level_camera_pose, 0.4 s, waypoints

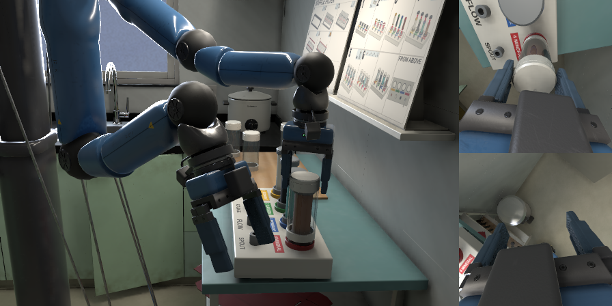R 29 308 546, 36 88 -30, -63 0 -78, 94. L 160 297 793, 0 100 0, 95 0 -31, 67. Base. Camera 486, 1 28 96, 100 -2 0
R507577386536588470437500422094 L540574448500600500595500469067 B500500500

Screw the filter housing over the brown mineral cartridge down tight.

L540574448500600500588500547051 B500499500
